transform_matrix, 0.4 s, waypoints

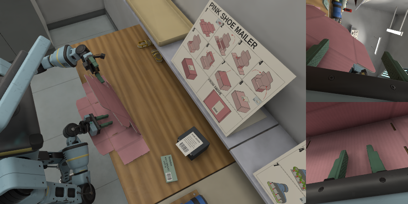R 448 30 836, 92 13 -37, 13 -99 -1, 40. L 492 201 1027, 15 -99 8, -4 8 100, 110. Base. Camera 422 -605 1905, 24 50 -84, 90 -43 0
right matrix: 0.372 0.133 0.919 0.448 0.042 -0.991 0.127 0.030 0.927 -0.008 -0.374 0.836; gripper: 0.040
left matrix: 0.988 -0.044 0.146 0.492 0.149 0.079 -0.986 0.201 0.031 0.996 0.085 1.027; gripper: 0.110
base: 0.000 0.000 0.000

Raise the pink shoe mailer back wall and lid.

right matrix: 0.401 0.136 0.906 0.448 0.049 -0.991 0.127 0.030 0.915 -0.007 -0.404 0.824
left matrix: 0.994 0.014 0.110 0.438 0.110 -0.119 -0.987 0.182 -0.001 0.993 -0.119 0.995
